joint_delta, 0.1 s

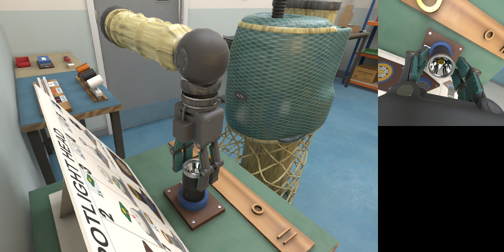R joints 105 5 89 90 104 89 -99, 654 247 99, 1 1 -100, -8 100 1, 62. Torso joints 457. Camera 904 517 420, -56 -66 -51, -77 63 3

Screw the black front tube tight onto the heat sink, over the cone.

R500500500501500499501481
